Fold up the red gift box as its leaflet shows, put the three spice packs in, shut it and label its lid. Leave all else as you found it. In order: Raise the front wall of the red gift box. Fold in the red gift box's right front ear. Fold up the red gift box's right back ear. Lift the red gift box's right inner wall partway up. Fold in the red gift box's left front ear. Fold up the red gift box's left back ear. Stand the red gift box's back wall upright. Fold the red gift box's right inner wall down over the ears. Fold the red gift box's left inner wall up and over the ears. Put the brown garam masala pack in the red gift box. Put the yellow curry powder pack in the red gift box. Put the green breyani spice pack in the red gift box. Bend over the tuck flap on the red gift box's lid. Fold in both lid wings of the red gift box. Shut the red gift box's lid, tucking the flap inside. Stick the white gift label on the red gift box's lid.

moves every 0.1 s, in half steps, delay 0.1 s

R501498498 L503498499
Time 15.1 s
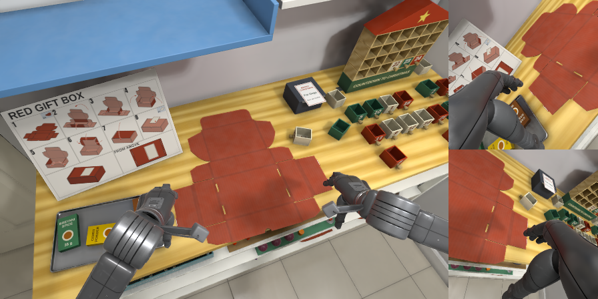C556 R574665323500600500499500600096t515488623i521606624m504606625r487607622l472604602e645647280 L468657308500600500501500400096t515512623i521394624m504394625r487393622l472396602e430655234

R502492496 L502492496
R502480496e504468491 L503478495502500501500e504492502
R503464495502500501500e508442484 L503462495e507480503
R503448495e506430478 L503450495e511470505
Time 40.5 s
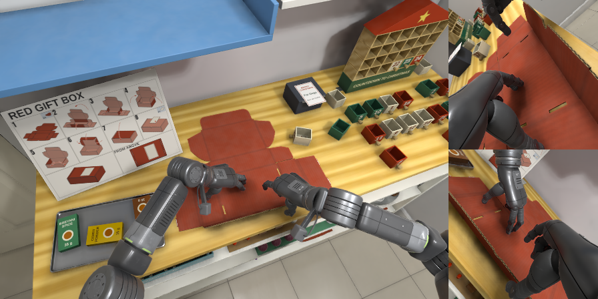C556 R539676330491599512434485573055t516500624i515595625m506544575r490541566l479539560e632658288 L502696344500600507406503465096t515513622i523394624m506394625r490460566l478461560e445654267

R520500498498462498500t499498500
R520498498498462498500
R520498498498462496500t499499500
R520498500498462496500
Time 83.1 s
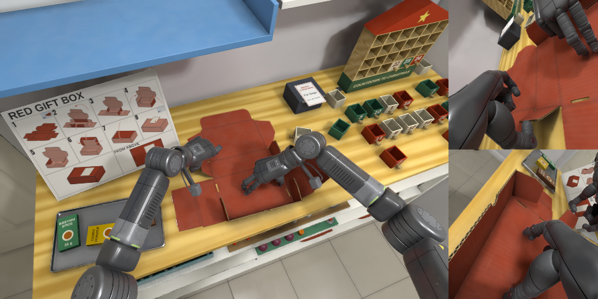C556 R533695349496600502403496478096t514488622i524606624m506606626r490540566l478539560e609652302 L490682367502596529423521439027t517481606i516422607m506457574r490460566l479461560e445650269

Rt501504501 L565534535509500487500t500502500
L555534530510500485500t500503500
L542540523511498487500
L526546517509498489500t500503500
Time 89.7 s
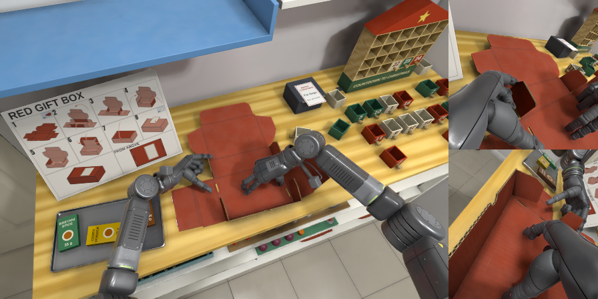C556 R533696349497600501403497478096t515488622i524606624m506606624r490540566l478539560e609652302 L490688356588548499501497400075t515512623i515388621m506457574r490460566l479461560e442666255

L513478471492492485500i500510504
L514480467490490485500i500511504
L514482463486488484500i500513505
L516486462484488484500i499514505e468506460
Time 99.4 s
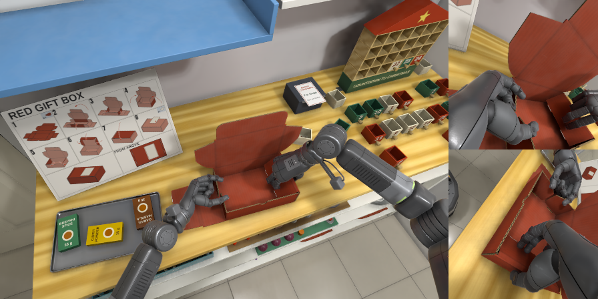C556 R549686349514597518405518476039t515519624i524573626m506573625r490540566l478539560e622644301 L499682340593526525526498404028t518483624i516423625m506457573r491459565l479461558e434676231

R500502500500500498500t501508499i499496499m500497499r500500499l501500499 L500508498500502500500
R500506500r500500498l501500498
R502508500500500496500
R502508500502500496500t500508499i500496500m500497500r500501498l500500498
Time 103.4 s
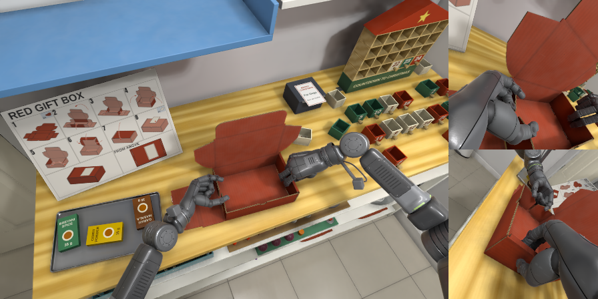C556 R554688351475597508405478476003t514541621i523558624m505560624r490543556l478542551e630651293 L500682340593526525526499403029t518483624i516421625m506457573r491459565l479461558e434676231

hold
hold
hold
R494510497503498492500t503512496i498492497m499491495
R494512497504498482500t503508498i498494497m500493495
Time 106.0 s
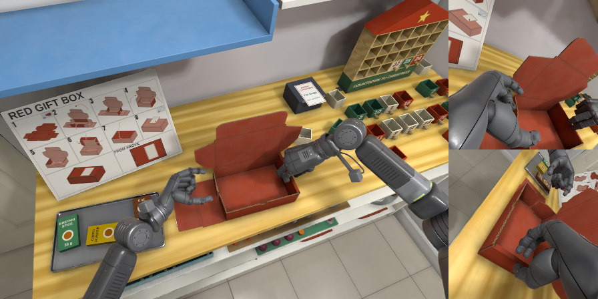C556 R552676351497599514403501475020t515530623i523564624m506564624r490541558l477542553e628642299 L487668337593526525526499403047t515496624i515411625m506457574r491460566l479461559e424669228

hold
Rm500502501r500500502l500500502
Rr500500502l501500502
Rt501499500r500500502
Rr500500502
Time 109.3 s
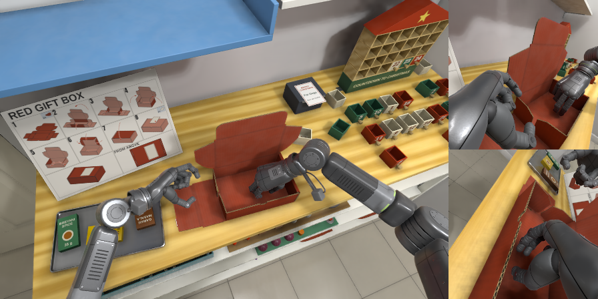C556 R534695344497599511402499478026t515526624i523565624m506567625r490541566l479540559e617652299 L481670334580560502480529406032t516485611i516421612m506456574r491460566l479461559e425665237

R504530498m500499500 L488500497517526526500t500501498i500499498m500501500r500500501l500501500
Rt500505499i500501500m500497499r500500499l500500499 L488500499517526526500t500499497i500500496m500501500r500499500l501500500
Rt501510498i500499500m500496498r500500497l500500497 L490500501517524526500t500509499i499491498m500500502r500500502l500500502
L490500501517524526500l500500501
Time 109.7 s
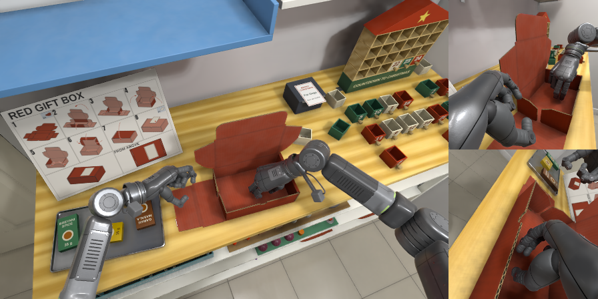C556 R534695344497599511402499479025t515525624i523565624m506566625r490541565l479540559e617652299 L478670333567574497458535416022t516479607i517427608m506457573r490459565l479461558e425661242

Rt501511498i500498500m500497499r500500497l501500497 L488502499517524526500
Rt501507499r500500497l501501498 L488502499517524526500
Rt501504500i500500501m500500501l501501498 L488502499517524526500
Rt501502500r500500497l500500498 L490502497517524526500
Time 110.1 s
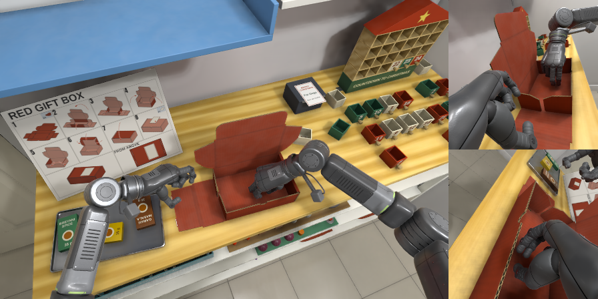C556 R533695344496599511402499478016t515532623i523563623m506562623r490540561l479540555e617652299 L474671332552586497438535430030t516484607i516422607m506456574r490460566l478461559e425657245

Rt501501501m500502501l500500498 L490504497517524526500
Rt501499500i500502501m500502500r500501498 L488506497517526526500
Rt501498501r500501500 L488510497517526526500
Rt501497501m500502500r500501502l500500501 L490516499517524526500
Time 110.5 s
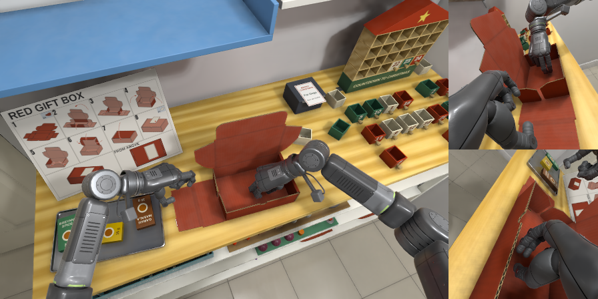C556 R533695344496599511402499478017t515532623i523563624m506564624r490541559l479540553e617652299 L471673331535594501420530447030t516484607i516422607m506456574r490460566l478461559e424654248

Ri501503502l500500502 L490524497517524526500
Rt501496502m500501501r500500503l500499503 L490546497516522524500e496498498
L492568499514518522500
Rt500496501r500499502l500499502 L496592500509512513500
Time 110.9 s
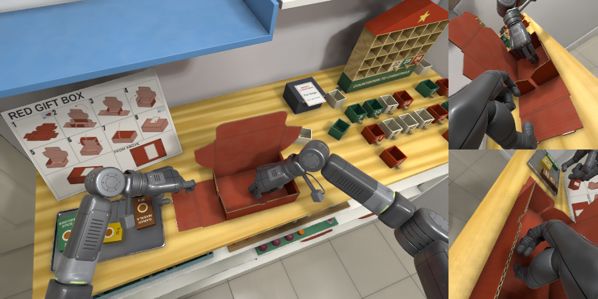C556 R533695344496599511402499478018t515532623i523563624m506566625r490541562l478540556e617652299 L468681331518598508409520465030t516484607i516422607m506456574r490460566l478461559e424654248

Ri500504501m500501500r500499502 L500598500
Rl501500502 L500568500
L502524502
Rr500500501
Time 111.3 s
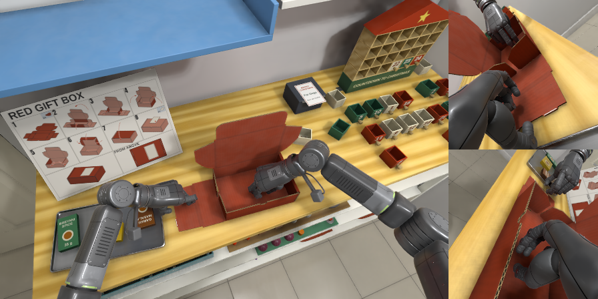C556 R533695344497599511402499478019t515532623i523563624m506567625r491540564l479539558e617653299 L468696331515598511407518469030t516484607i516422607m506456574r490460566l478461559e427659246

hold
Rt501495501
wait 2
Rt501497502m500499500 L501500506
Rt501498501i501503502
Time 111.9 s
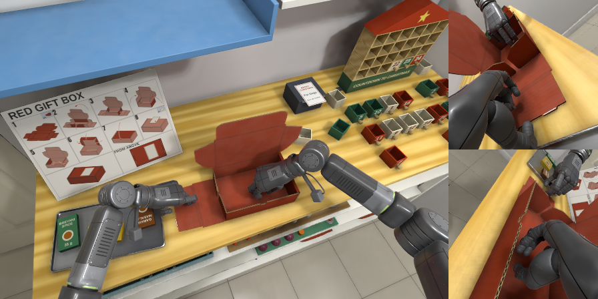C556 R533695344496599511402499478019t514531623i523563623m506567625r491540564l479539558e617653299 L468696331515598510407518469030t516484607i516422607m506456574r490460566l478461559e427659246

Rr499500499l500500499 L504500504
hold
Rt500497501
Rt500497501i500504501
Rt500496501 L502504502
Rm500501500 L502514502
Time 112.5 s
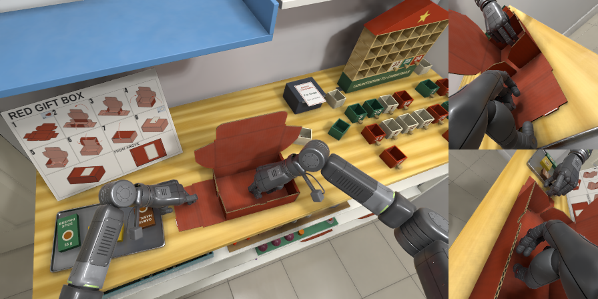C556 R533695344496599511402499478018t515532623i523563624m506566625r490540564l479539558e617653299 L468696331515598511407518469030t516484607i516422607m506456574r490460566l478461559e427659247

Rr500500501l500500501 L506520503
L517516506
L523504509
L519500508
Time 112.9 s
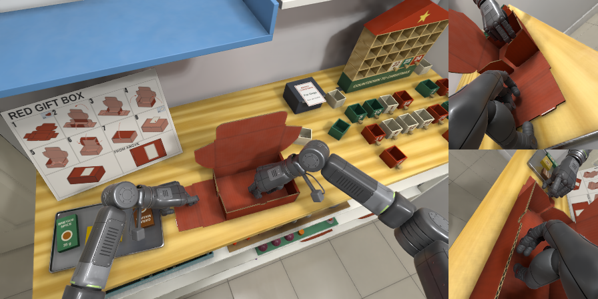C556 R533695344497599511402499478019t514532623i523563623m506567625r490540564l478539558e617653299 L470699332515598511407517468031t516485607i516422607m506456574r490460566l478461559e428660247

L513498506
Rt501497501m500499500 L511490505t499498499
L512480503
Rr500500499l501500499 L513468506t499497499
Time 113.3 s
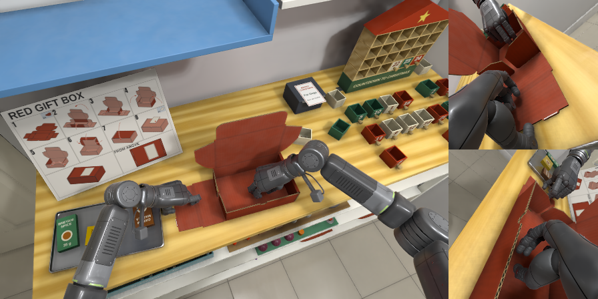C556 R533695344497599511402499478019t514531623i523562623m506567625r490540564l478539559e617652299 L470698332514598510407517468033t516487608i516422607m506456574r490460566l478461559e428660248

L515460506
L521456506t499496498
L529454509t499495498
Rt501496501m500501500 L535456512503500494500
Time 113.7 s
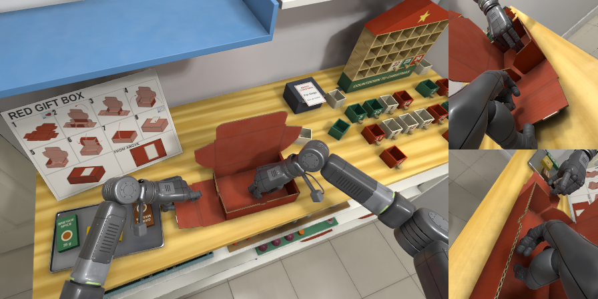C556 R533695344497599511402499478018t514531623i523563623m506566625r490540564l479539558e617652299 L472690332514598510407517468032t516486608i516422607m506456574r490460566l478461559e428657249

Rr500500501 L543456515503500488500t499496498
Rl500500501 L547458515506500481500
Rt501497501m500499500 L549462515509500475500t500500499
Rt501498501i500502502r500501499l500500499 L547476515509500475500t501502501e514514503
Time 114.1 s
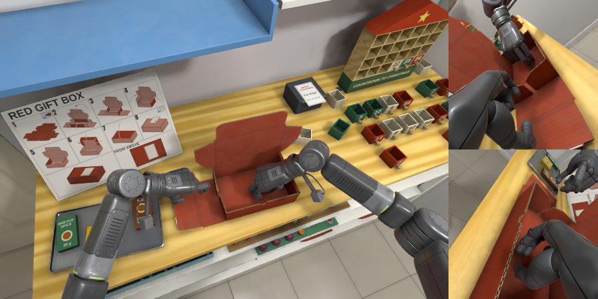C556 R533695344496599511402499478019t515532623i523563623m506567625r490540564l479539558e617653299 L481681335524596514409527469028t515482606i516422607m506456574r490460566l478461559e430658251

Rt501499501r500501498 L539486514506500481500t501503501
Rr500501498l500501498 L521496508503500488500t500502501
Rt501498501i501503501r500500498
Ri501504501r500500499
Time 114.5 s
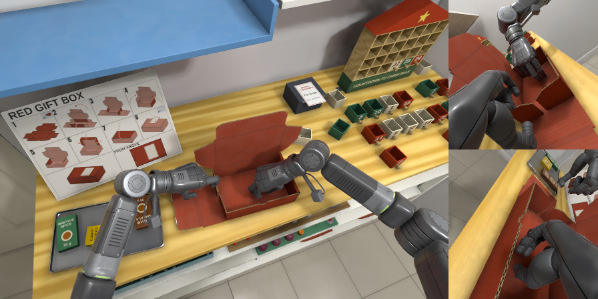C556 R533695344496599511402498478018t514531623i523562624m506566625r490541563l478540557e617653299 L487678337535592517413539470030t516484607i516422607m506456574r490460566l478461559e432660252

Rt501497501
Rt500496501m500501500r500500501l501499501
Rr500500502
hold
Rl500500501
Rr500500501
L500500502
L473504493497500510500
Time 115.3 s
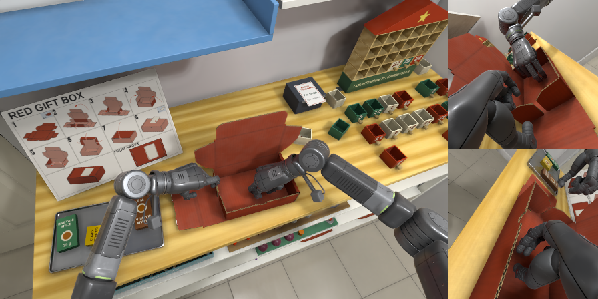C556 R533695344496599511402499479019t515532623i523563624m506567625r490541564l478539558e617653299 L487678337536592518413539470030t516484607i516422607m506456574r490460566l478461559e432660252

L437510483493500523500
L418522477491500529500
L420538477489502527500
L443564486492502519500
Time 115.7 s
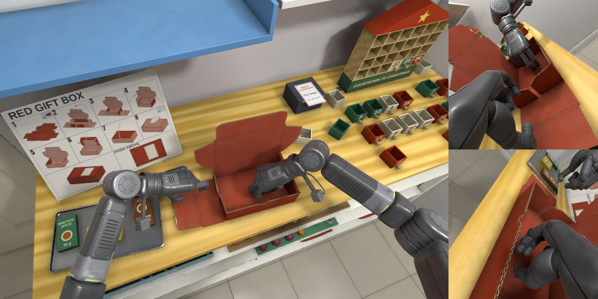C556 R533695344496599511402499479019t515532623i523563623m506567625r490541564l478539558e617653299 L474682333521597513408524469030t516484607i516422607m506456574r490460566l478461559e426656248

L472586495
L496582500
L502554502500500502500
L511524505
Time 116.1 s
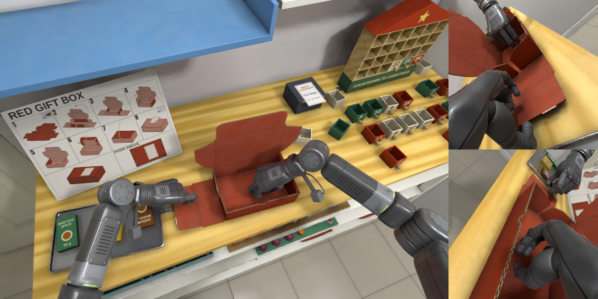C556 R533695344497599511402499479019t515532623i523563623m506567625r490541564l478539558e617653299 L468696331515598510407518469030t516484607i516422607m506456574r490460566l478461559e427660247

L525508509
L525502509
L515500506
L506494503
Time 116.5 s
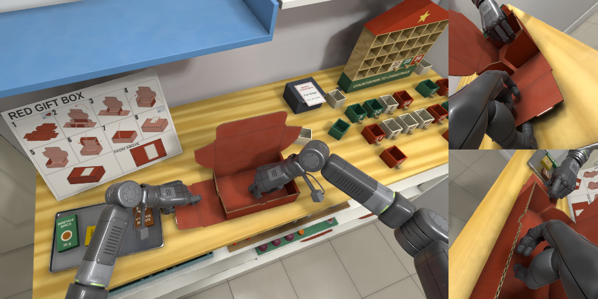C556 R533695344496599511402499479019t515532623i523563623m506567625r490541564l478539558e617653299 L471699332514598511406517469030t516484607i516422607m506456574r490460566l478461559e429661248

L504486502t501501500
L504474502
L506464503
Rr500500499 L508460503
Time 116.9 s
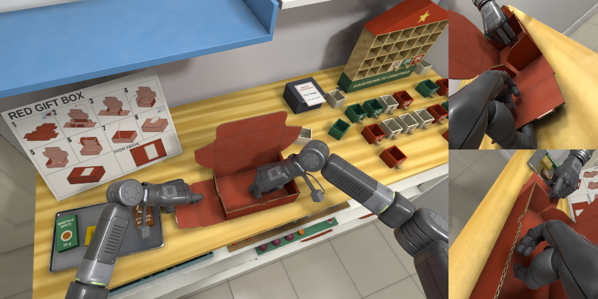C556 R533695344497599511402499479019t515532623i523563623m506567625r490541564l478539558e617653299 L472695332514598511407517469031t516485607i516422607m506456574r490460566l478461559e428660248

L513458505t499499500
L521458508500500496500e497484512
Re502502498 L529458511501500492500
L535456512504500486500
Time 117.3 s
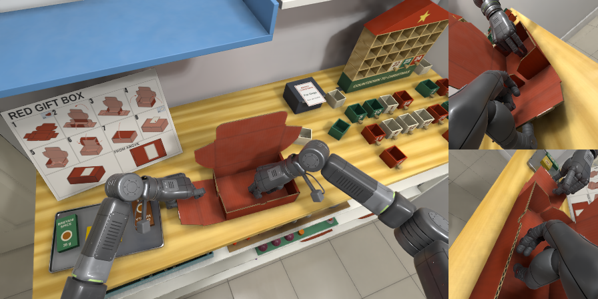C556 R533695344497599511402499479019t515532623i523563623m506567625r490541564l478539558e617652299 L475687333516598511407519469030t516485607i516422607m506456574r490460566l478461559e428657251

L543458515506500479500
L545468515509500475500
L547482515509500477500t500500499
L535492512506500485500
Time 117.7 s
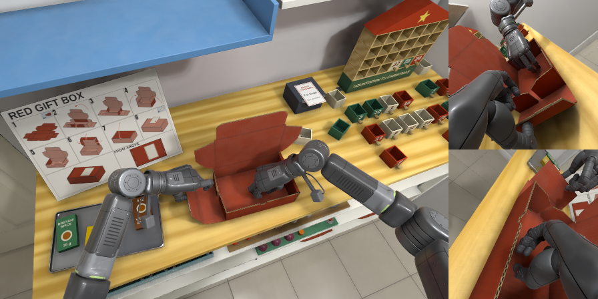C556 R533695344497599511402499479019t515531623i523563623m506567625r490541564l478539558e617652299 L484679336530594516411534470030t516485607i516422607m506456574r490460566l478461559e431659252

hold
hold
hold
L504508502500500498500i501504501
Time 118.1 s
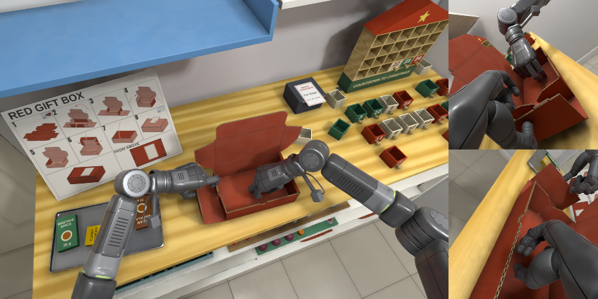C556 R533695344497599511402499479019t515531623i523563623m506567625r490541564l478539558e617652299 L487678337535592518413539471030t516484607i516422607m506456574r490460566l478461559e432660252

L506514503500500496500
L502520502500500498500i500505500
L496520502498500502500i500505500
L494514501497500506500i500505500
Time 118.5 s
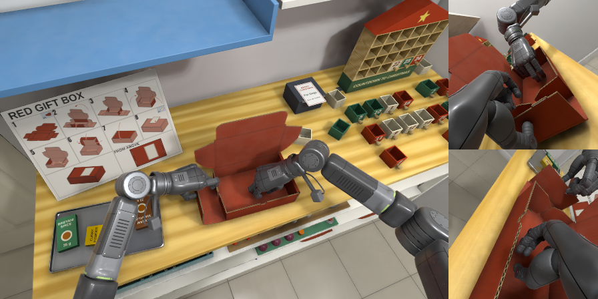C556 R533695344497599511402499479019t515531623i523563623m506567625r490541564l478539558e617652299 L487681337536592518413540471028t516484607i516427608m506456574r490460566l478461559e433662251

L496510502495502508500i501505500
L496506502495502510500i501505500
L496506502495502508500i501505500
L496506502495502508500i500505500
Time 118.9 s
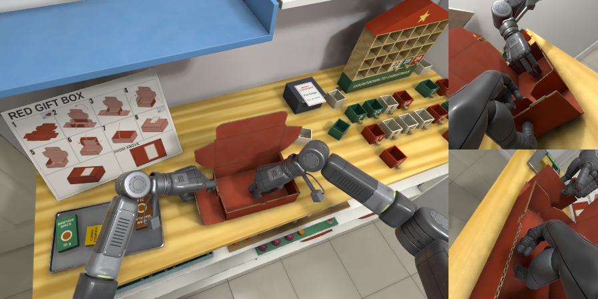C556 R533695344497599511402499479019t515531623i523563623m506567625r490541564l478539558e617652299 L485683336531594515411534471025t516484607i518433608m506456574r490460566l478461559e432660252

L496506502495502508500i500505500
L496506502495502510500i501505500
L496506502495502510500i501505500
L496506502495502508500i501505500
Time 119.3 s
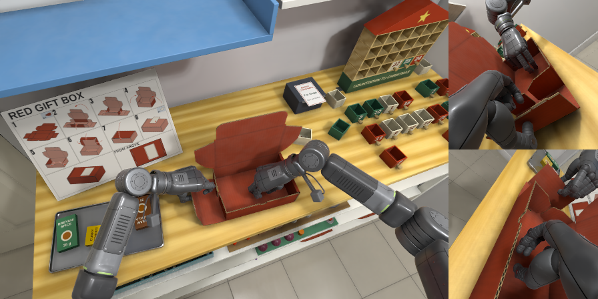C556 R533695344497599511402499479019t515531623i523563623m506567625r490541564l478539558e617652299 L484684336526596511409528471022t516484607i518440608m506456574r490460566l478461559e432658254

L496506502495502508500i500505500
L496506502495502508500i500505500
L496506502495502508500i501505500
L496506502495502508500t500498500i500501499
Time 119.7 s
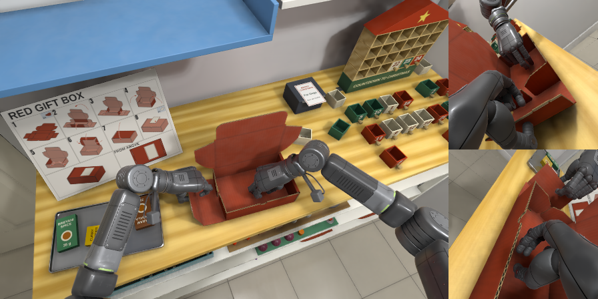C556 R533695344497599511402499479019t515531623i523563623m506567625r490541564l478539558e617652299 L482685336521598508407522471019t516484607i519445608m506456574r490460566l478461559e433657255

L496504502495502508500t500493499i501504497m500500498r500499498l501500499
Lt500488498i501507494m500500497r500500497l501500497
Lt500486497i502510493m500500497r500500497
L502502502m500500497r500500497l501500497
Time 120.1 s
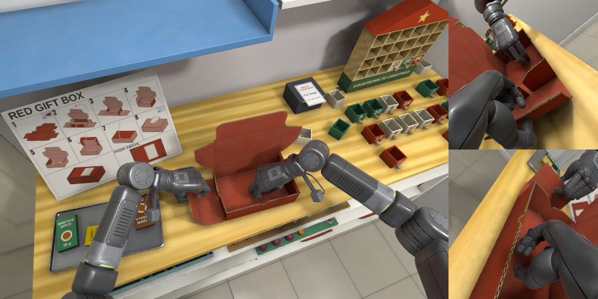C556 R533695344497599511402499479019t515531623i523563623m506567625r490541564l478539558e617652299 L481686335517598505406518472010t517478606i520450605m506456572r490460564l479461558e433656256

Lt502488496i502510496m500500497r500500497l501500497
Lt501488496m500500497r500500497
Lt502488495i502509497m500500497l500500498
Rt500497501m500499500 L508502503500500500500t501488492i502509494m500500497r499500497l500500498
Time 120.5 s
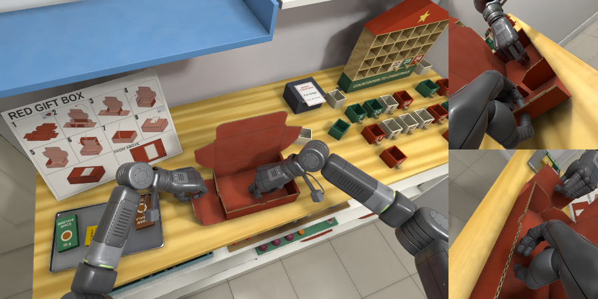C556 R533695344497599511402499479019t515531623i523563623m506567625r490541564l478539558e617652299 L481686335517598505406517472000t517470608i521455604m506456568r490459561l480461554e433656256

Rl500500499 Li502510492m500500497r499499497l500499498
Lm500500497r500499497
hold
Lm500500497r500499498l500499499
Rm500501500l501500500
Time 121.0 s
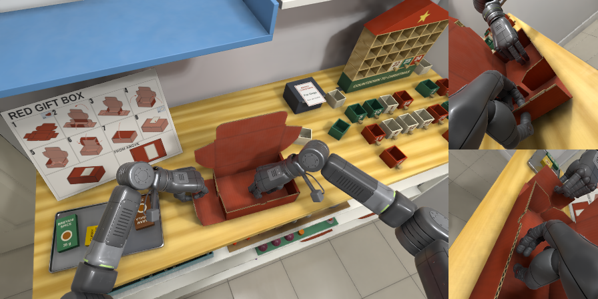C556 R533695344497599511402499479018t515531623i523563623m506566625r490541563l478539557e617652299 L481686335516599505406517472000t518469609i520455605m506455564r490458557l479460552e433656256

Rr500500501l501500501
Rt500496502
L506496503500500502500
Rt500497501 L515480506497500510500
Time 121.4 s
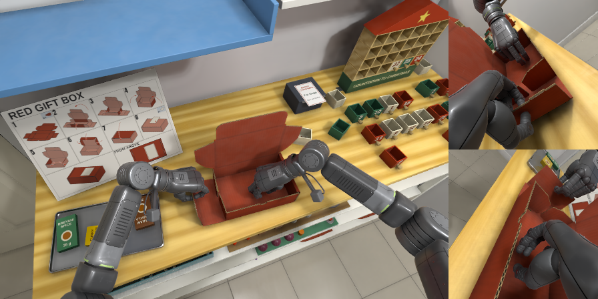C556 R533695344497599511402499479019t515532623i523563624m506567625r490541564l479539558e617652299 L481686335516599505406517472000t517468609i520454605m506455563r490458556l479459551e433655257

Rt500496501 L527462509494500519500
L541458514491500527500
L551462516491500531500t500491491i503512490r500499499l500499500
Rt500496501 L558470518491500531500
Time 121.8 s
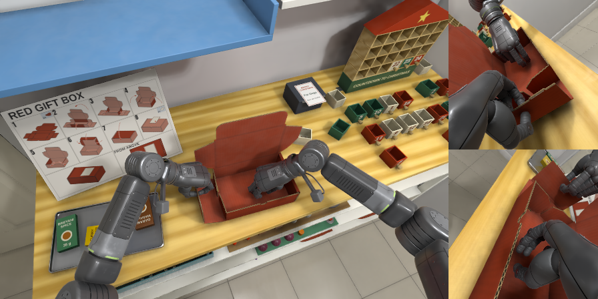C556 R533695344497599511402499479019t515532623i523563624m506567625r490541564l479539558e617652299 L486680337502600500404502471000t517468609i520454606m506455562r490458556l479459551e437648265

L560478519491500531500
L562486521491500531500
L564494521491500529500
Rr500500501 L560500519493500525500
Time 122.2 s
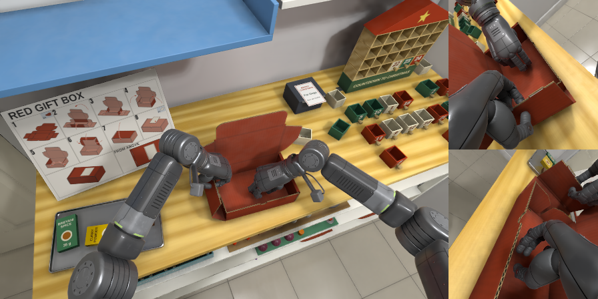C556 R533695344497599511402499479019t515531623i523563623m506567625r490541564l479539558e617652299 L496675340479598494407478472000t517468609i520453606m506455562r490457556l478458551e449640276

L552506518494500521500
L537510512494500515500
hold
L478502496503500490500e467508486
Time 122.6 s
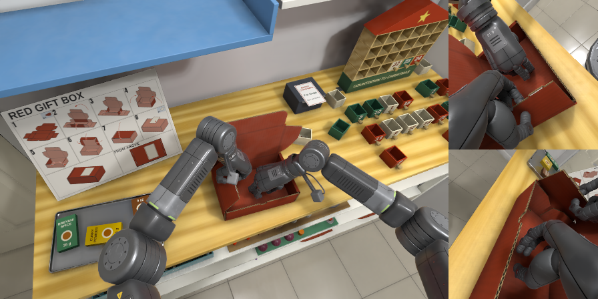C556 R533695344496599511402499479018t515532623i523563624m506567625r490540565l479539558e617652299 L505675343465593490411463473000t517468609i520453606m506455562r490457556l478458551e459635281

L449494486507500475500e425522466
Rr500500499 L430496480508500467500
L428500480510500465500t499491492i503513488m500500501
L426508480510502463500
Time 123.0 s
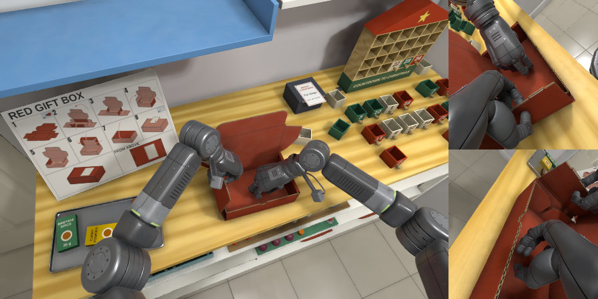C556 R533695344496599511402499479018t515532623i523563624m506567625r490540565l479539558e617652299 L496674340480598495406480472000t518468608i520454606m507455562r490457556l478458551e443641273

L424516480510500463500
L428522480510500463500
L439518483509500469500
L465510490504500482500
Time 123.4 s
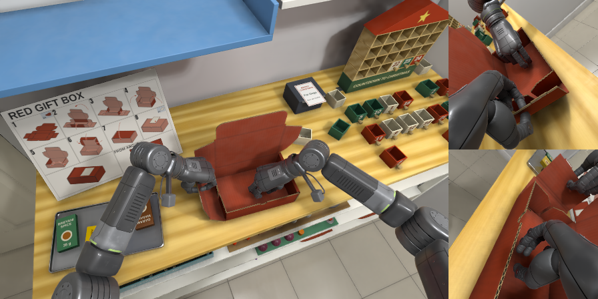C556 R533695344496599511402499479019t515532623i523563624m506567625r490540564l479539558e617652299 L482678336507600502404507472000t517468609i520453605m507455563r490457556l478458551e432651259

hold
hold
L496492502
L494494501t499492493i502511491
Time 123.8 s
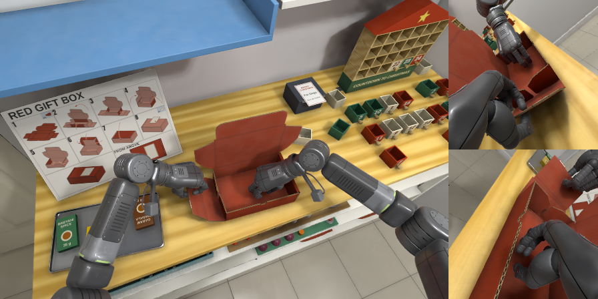C556 R533695344496599511402499478018t515532623i523563624m506567625r490540564l479539558e617652299 L480679335512599503405512472000t517468609i520453605m507455563r490457556l478458551e431652258

Lt499494494i502509495m500500501
Lt500499503i499498510m499503513r500500501
Lt498517514i497472521m498491542r500501502l500501501
L498494502t495532515i501451520m498464558r500502506l501501504
